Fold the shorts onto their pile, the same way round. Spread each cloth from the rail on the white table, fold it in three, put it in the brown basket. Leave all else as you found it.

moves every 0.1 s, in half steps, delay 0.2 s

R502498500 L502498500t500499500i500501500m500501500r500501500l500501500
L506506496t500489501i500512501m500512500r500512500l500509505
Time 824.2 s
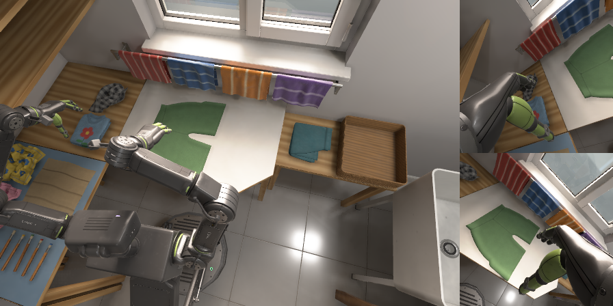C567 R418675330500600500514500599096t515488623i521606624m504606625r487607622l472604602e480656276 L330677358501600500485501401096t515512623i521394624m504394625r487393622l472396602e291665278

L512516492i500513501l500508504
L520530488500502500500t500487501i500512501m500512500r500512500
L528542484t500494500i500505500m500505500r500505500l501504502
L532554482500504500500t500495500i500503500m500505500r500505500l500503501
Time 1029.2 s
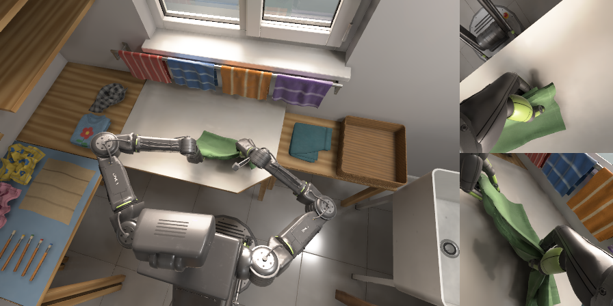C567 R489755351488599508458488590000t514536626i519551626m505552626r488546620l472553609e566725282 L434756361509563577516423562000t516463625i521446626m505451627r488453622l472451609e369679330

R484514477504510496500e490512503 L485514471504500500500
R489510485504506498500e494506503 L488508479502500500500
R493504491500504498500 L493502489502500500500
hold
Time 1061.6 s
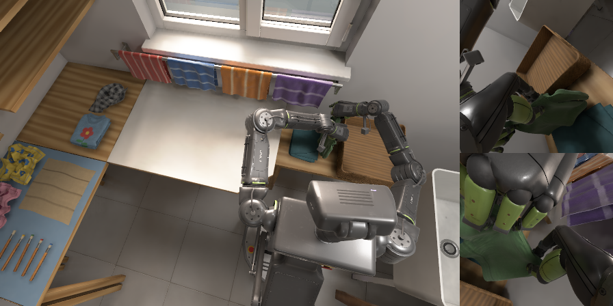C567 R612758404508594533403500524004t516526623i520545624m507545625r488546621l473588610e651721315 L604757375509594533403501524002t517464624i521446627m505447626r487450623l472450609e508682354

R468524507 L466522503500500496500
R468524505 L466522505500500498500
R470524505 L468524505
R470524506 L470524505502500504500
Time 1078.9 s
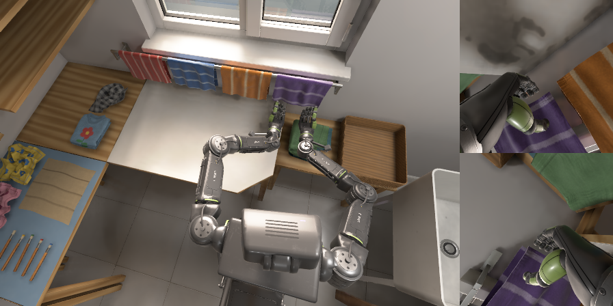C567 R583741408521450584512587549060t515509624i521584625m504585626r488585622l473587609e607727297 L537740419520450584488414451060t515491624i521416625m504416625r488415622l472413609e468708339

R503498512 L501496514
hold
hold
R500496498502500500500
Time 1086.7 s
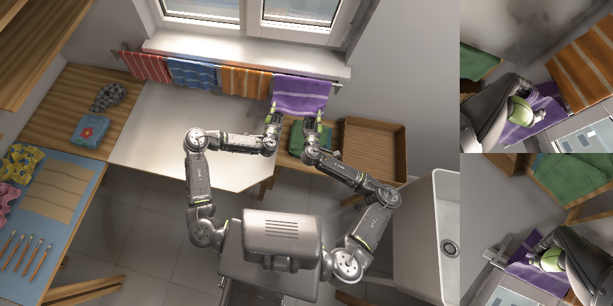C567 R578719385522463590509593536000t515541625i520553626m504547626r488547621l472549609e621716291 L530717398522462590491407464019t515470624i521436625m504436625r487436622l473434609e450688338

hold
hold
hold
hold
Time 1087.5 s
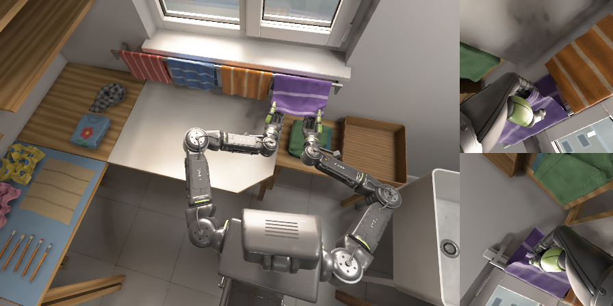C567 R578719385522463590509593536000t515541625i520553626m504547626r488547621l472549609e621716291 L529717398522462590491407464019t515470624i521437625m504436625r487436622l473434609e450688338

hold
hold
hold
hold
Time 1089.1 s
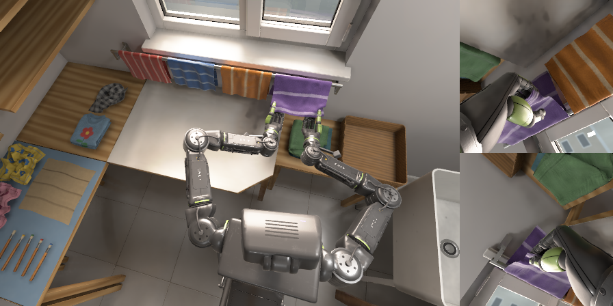C567 R578719385522463590509593536000t515541625i520553626m504547626r488547621l472549609e621716291 L530717398522462590491407464019t515470624i521437625m504436625r487436622l473434609e450688338

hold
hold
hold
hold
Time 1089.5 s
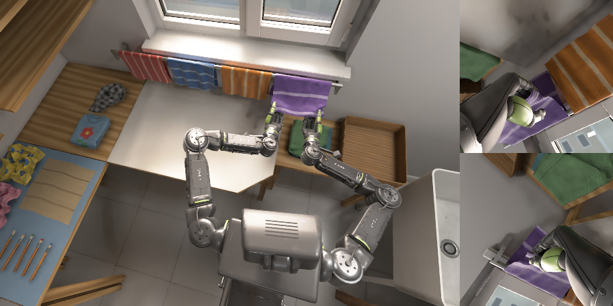C567 R578719385522463590509593536000t515541625i520553626m504547626r488547621l472549609e621716291 L530717398522462590491407464019t515470624i521437625m504436625r487436622l473434609e450688338

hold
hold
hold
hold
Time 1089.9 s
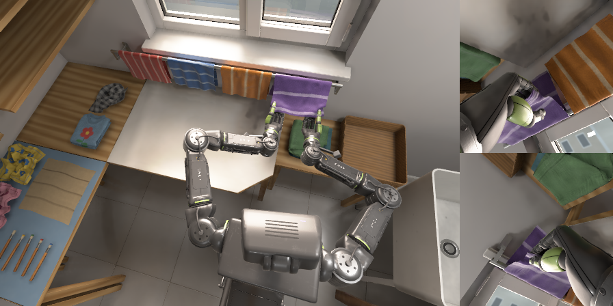C567 R578719385522463590509593536000t515541625i520553626m504547626r488547621l472549609e621716291 L530717398522462590491407464019t515470624i521437625m504436625r487436622l473434609e450688338

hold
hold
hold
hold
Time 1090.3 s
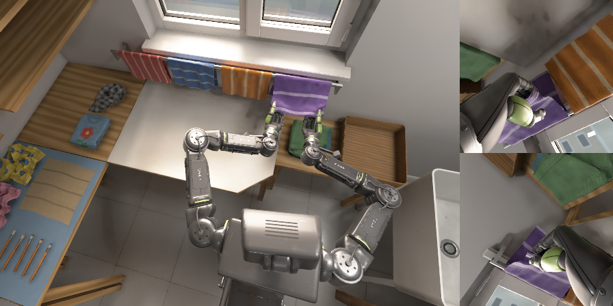C567 R578719385522463590509593536000t515541625i520553626m504547626r488547621l472549609e621716291 L529717398522462590491407464019t515470624i521437625m504436625r487436622l473434609e450688338

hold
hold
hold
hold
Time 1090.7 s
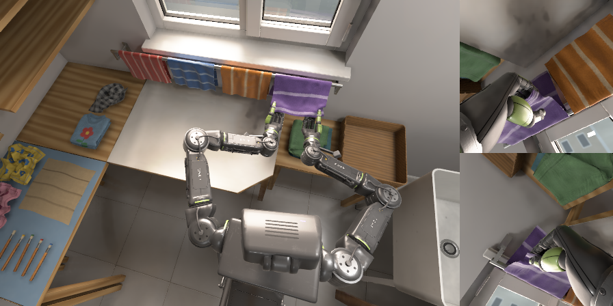C567 R578719385522463590509593536000t515541625i520553626m504547626r488547622l472549609e621716291 L530717398522462590491407464019t515470624i521437625m504436625r487436622l473434609e450688338

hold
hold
L504498498t500496500i500505500m500505500r500505500l500505500
L506498497
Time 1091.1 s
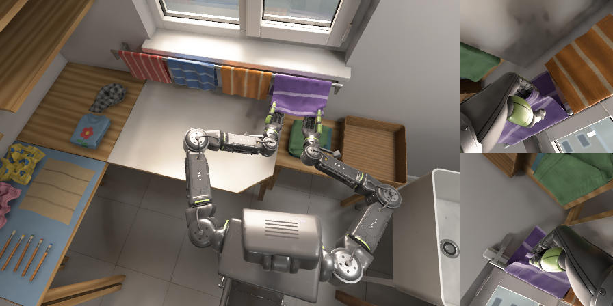C567 R578719385522463590509593536000t515541625i520553626m504547626r488547621l472549609e621716291 L530717398522462590491407464019t515470624i521437625m504436625r487436622l473434609e450688338

L504498498i500505500m500505500r500505500l500505500
Lt500496500i500505500m500505500r500505500l500505500
Li500505500m500505500r500505500l500505500
Lt500497500i500505500m500505500r500505500l500505500
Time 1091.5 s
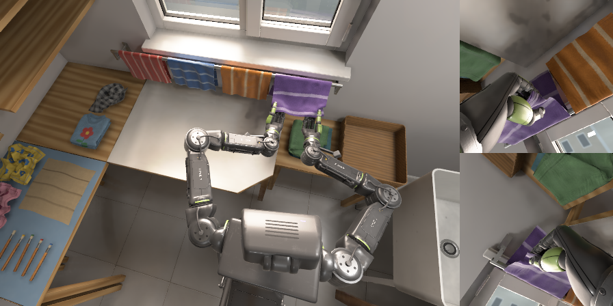C567 R578719385522463590509593536000t515541625i520553626m504547626r488547621l472549609e621716291 L531717398522462590491407464009t515466624i521442626m504442625r487442622l473440609e451688338

Lt500496500i500506500m500505500r500505500l500505500
Li500506499m500505500r500505500l500505500
Lt499496500i500506499m500505500r500506500l500506500
Lt500495500m500506500
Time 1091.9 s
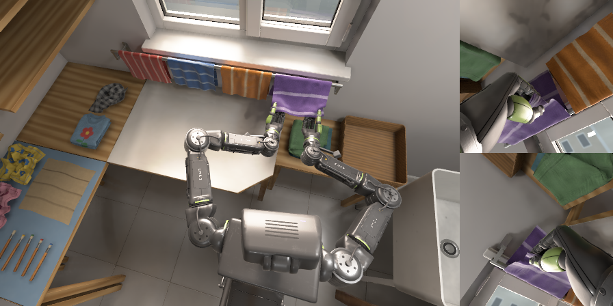C567 R578719385522463590509593536000t515541625i520553626m504547626r488547621l472549609e621716291 L530717398522462590491407464000t515463625i521448626m504448626r487448622l473446610e451688338

Lt500494500i500505499
Lt500492499
Lt500491497i499506498m501503498
Lt502482493i498510496m501505497
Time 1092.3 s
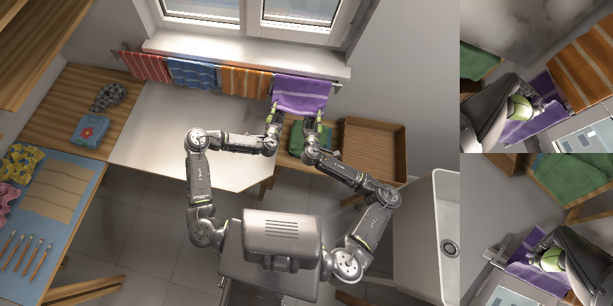C567 R578719385522463590509593536000t515541625i520553626m504547626r488547621l472549609e621716291 L530717398522462590491407464000t515462626i522449626m503452627r487453622l473451609e451688338

Lt503474490i498514495m501507496
Lt503473489i498515494m501507496
hold
Li495513494
Li493511495
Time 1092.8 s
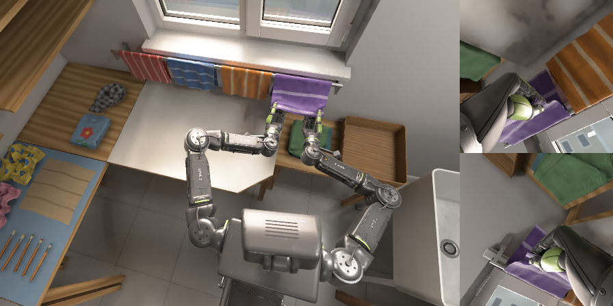C567 R578719385522463590509593536000t515541625i520553626m504547626r488547621l472549609e621716291 L530717398522462590491407464000t515460625i526452625m504453626r487453622l473451609e451688338

hold
hold
Li499514494
L500498498
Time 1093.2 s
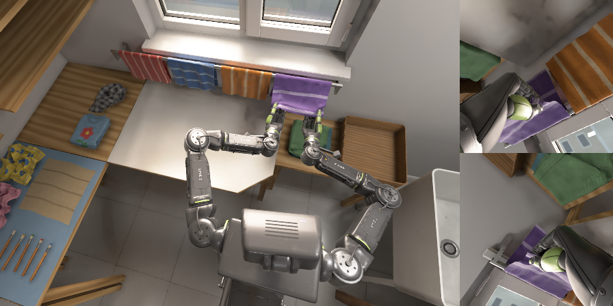C567 R578719385522463590509593536000t515541625i520553626m504547626r488547622l472549609e621716291 L530717398522462590491407464000t513459625i519449626m504453625r487453622l473451609e451688338

hold
hold
Lt502477490i503518493
hold
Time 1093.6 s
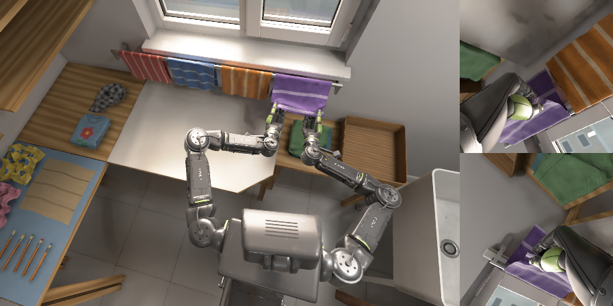C567 R578719385522463590509593536000t515541625i520553626m504547626r488547622l472549609e621716291 L531717398522462590491407464000t516458625i516446626m505454625r487453622l473451609e451688338

hold
hold
hold
hold
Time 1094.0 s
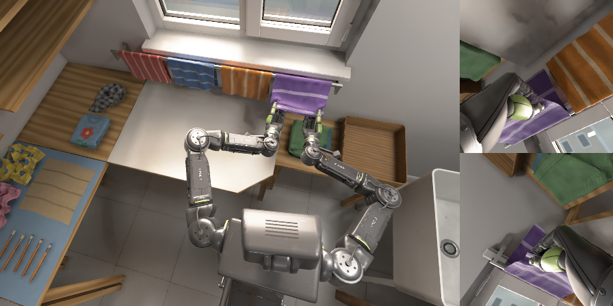C567 R578719385522463590509593536000t515541625i520553626m504547626r488547622l472549609e621716291 L531717398522462590491407464000t517458625i516446626m505454625r487453622l473451609e451688338

hold
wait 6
R497484494498500500500 L497486494498500500500
R497470490 L495470488496500500500
R497454486496500500500 L493454485496500500500
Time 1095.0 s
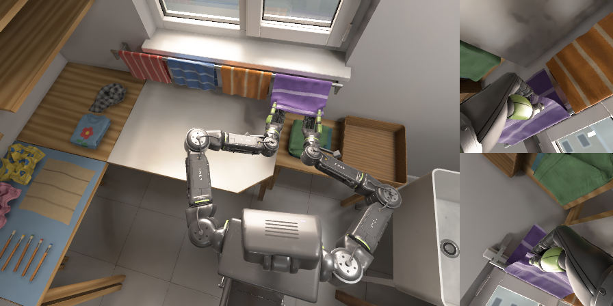C567 R578718385522463590509593536000t515541625i520553626m504547626r488547622l472549609e621715291 L530716398522463590491407464000t517458625i516446626m505454625r487453622l473451609e451688338

R496442482494500503500 L490444481494500503500
R496430480492500503500 L488436479492498503500
R496426480490500503500 L490428479492498503500
R496424480492500503500 L490426481492500503500
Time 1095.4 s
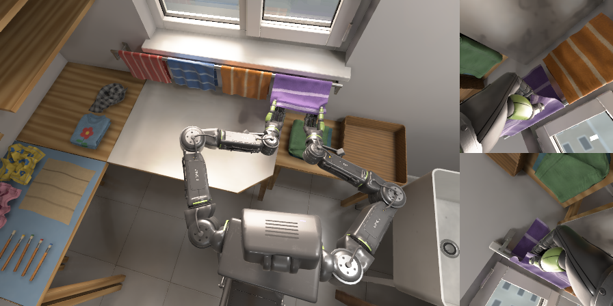C567 R578706382522467592507595532000t515541625i520553626m504547626r488547622l472549609e622708292 L529705394523468592492405469000t517458625i516446626m505454625r487453622l473451609e447680336

R496422482492500501500 L490426481492500503500e488450481
R494424482494500501500 L490426483494498501500
R496424482496500502500 L492424483496498500500
R496424482 L493424485
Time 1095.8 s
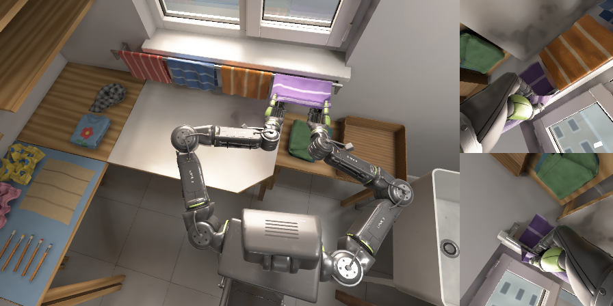C567 R577690378522473594506596526000t515541625i520553626m504547626r488547621l472549609e622698293 L527689390523473594494404474000t517458625i516446626m505454625r487453622l473451609e445670332

R496424482 L495424484
R497426484 L495428484
R497424484 L495426484
R495422484 L495422484
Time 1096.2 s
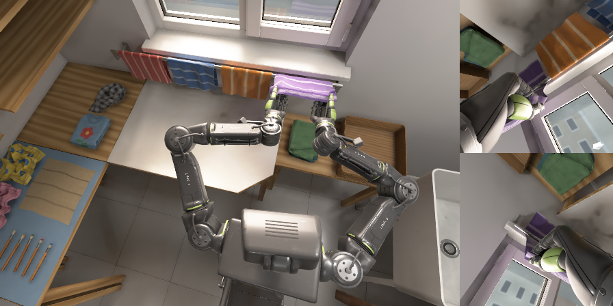C567 R576674375522474594506597525000t515541625i520553626m504547626r488547621l472549609e620689294 L526673387523475594494403475000t517458625i516446626m505454625r487453622l473451609e443662329

R495424484 L495424486
R497424484 L495424486
R497426484 L495426486e504466480
R495430486 L495430488
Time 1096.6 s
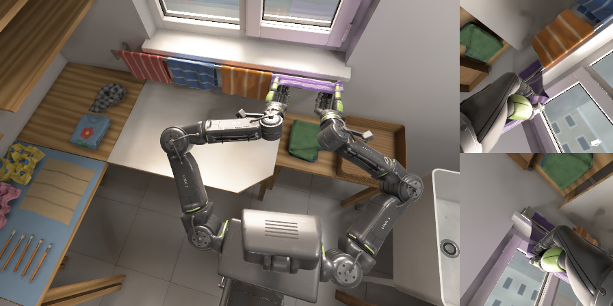C567 R575660372523474594506597525000t515541625i520553626m504547626r488547621l472549609e618682294 L525659384523475594494403475000t517458625i516446626m505454625r487453622l473451609e443657326

R497438488 L497436490
R497450490 L497450494
R497464492 L498464496
R500482496 L498480496
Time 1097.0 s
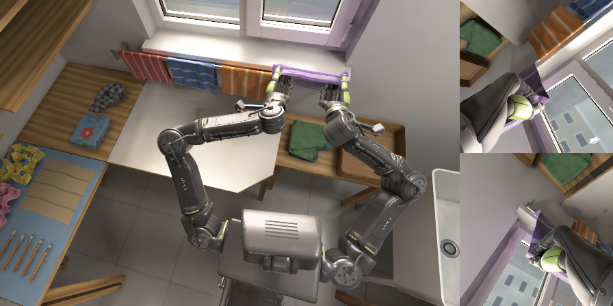C567 R574646370523474594506597525000t515541625i520553626m504547626r488547621l472549609e614673294 L524645382523475594494403475000t517458625i516446626m505454625r487453622l473451609e444651322

hold
L500498498
hold
hold
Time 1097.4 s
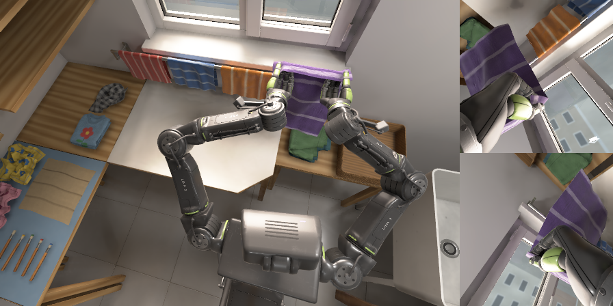C567 R574643370523474594506597525000t515541625i520553626m504547626r488547621l472549609e613670294 L524641382523475594494403475000t517458625i516446626m505454625r487453622l473451609e445649321

hold
hold
hold
hold
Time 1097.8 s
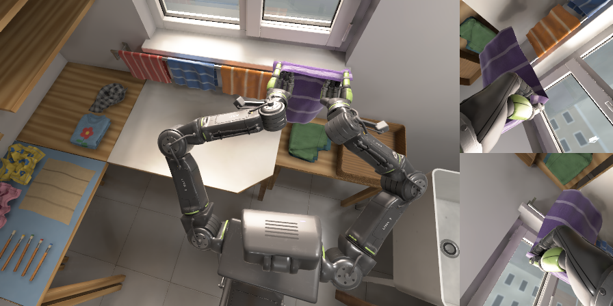C567 R574643370523474594506597525000t515541625i520553626m504547626r488547621l472549609e613671294 L524641382523475594494403475000t517458625i516446626m505454625r487453622l473451609e445649321

hold
hold
hold
hold
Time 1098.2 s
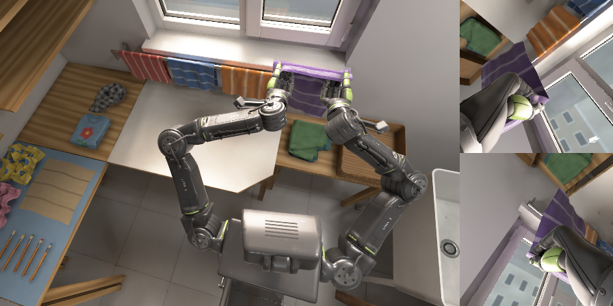C567 R574643370523474594506597525000t515541625i520553626m504547626r488547621l472549609e613671294 L524641382523475594494403475000t517458625i516446626m505454625r487453622l473451609e445649321

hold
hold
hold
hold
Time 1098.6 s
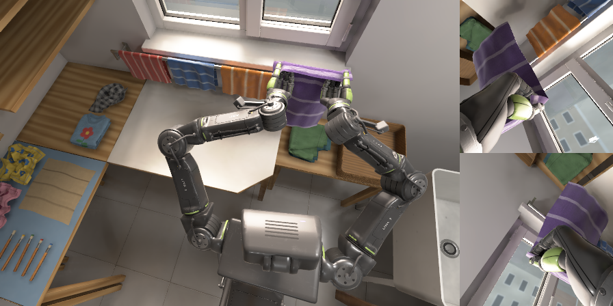C567 R574643370523474594506597525000t515541625i520553626m504547626r488547621l472549609e613671294 L524641382523475594494403475000t517458625i516446626m505454625r487453622l473451609e445649321

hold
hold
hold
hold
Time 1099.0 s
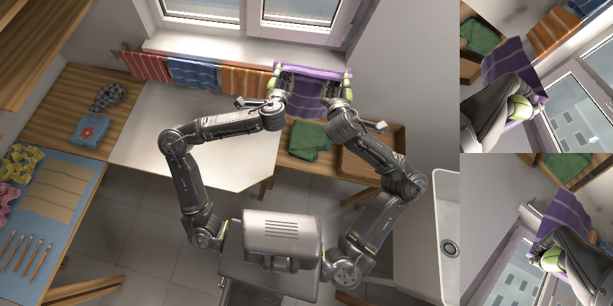C567 R574643370523474594506597525000t515541625i520553626m504547626r488547621l472549609e613671294 L524641382523475594494403475000t517458625i516446626m505454625r487453622l473451609e445649321

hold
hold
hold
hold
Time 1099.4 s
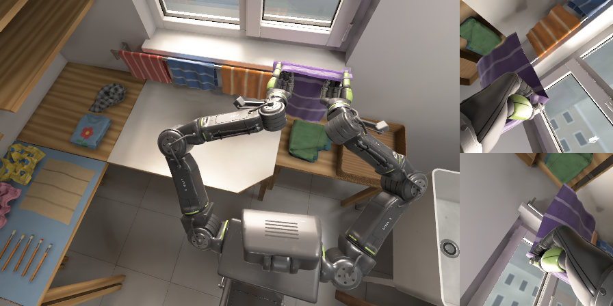C567 R574643370523474594506597525000t515541625i520553626m504547626r488547621l472549609e613671294 L524641382523475594494403475000t517458625i516446626m505454625r487453622l473451609e445649321

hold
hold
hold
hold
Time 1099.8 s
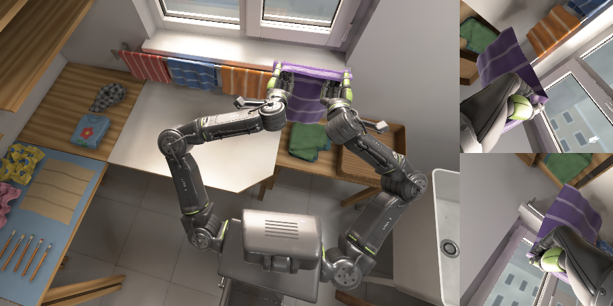C567 R574643370523474594506597525000t515541625i520553626m504547626r488547621l472549609e613671294 L524641382523475594494403475000t517458625i516446626m505454625r487453622l473451609e445649321

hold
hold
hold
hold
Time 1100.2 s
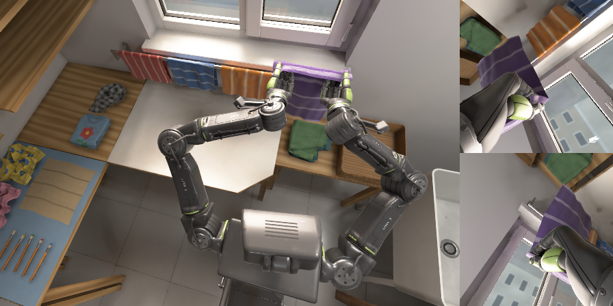C567 R574643370523474594506597525000t515541625i520553626m504547626r488547621l472549609e613671294 L524641382523475594494403475000t517458625i516446626m505454625r487453622l473451609e445649321

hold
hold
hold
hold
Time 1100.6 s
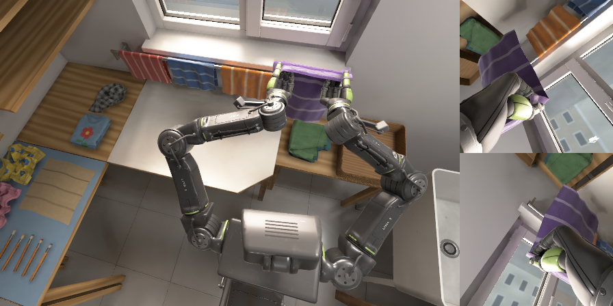C567 R574643370523474594506597525000t515541625i520553626m504547626r488547621l472549609e613671294 L524641382523475594494403475000t517458625i516446626m505454625r487453622l473451609e445649321

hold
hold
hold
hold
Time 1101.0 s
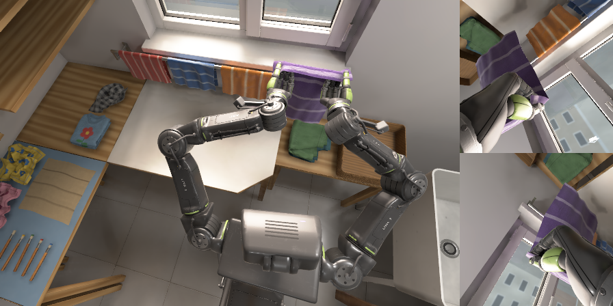C567 R574643370523474594506597525000t515541625i520553626m504547626r488547621l472549609e613671294 L524641382523475594494403475000t517458625i516446626m505454625r487453622l473451609e445649321

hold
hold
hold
B500502500
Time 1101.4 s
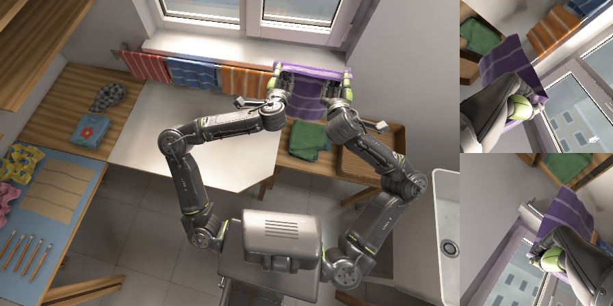C567 R574643370523474594506597525000t515541625i520553626m504547626r488547621l472549609e613671294 L524641382523475594494403475000t517458625i516446626m505454625r487453622l473451609e445649321

B498509500
B495519500
B493530500
B491539500
